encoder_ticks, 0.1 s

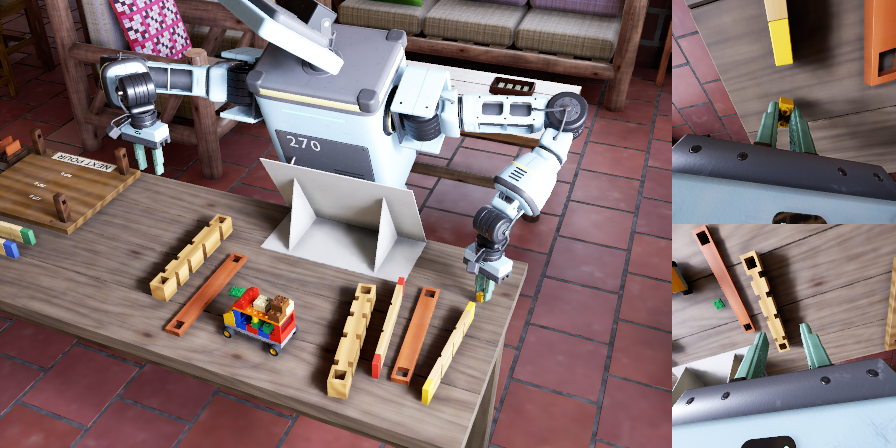R joints 127 71 -84 123 104 -104 -122, 383 -338 311, 1 -2 -100, -8 -100 1, 42. L joints 83 107 -101 131 68 -54 4, 219 480 36, 1 -1 -100, -44 -90 0, 15. Torso joints 444. Base. Camera 1618 722 1244, -74 -34 -58, -40 92 -2
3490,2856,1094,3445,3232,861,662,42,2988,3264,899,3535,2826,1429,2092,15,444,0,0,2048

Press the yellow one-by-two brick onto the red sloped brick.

3490,2856,1094,3445,3232,861,662,42,3009,3254,962,3590,2855,1347,2153,0,444,0,0,2048
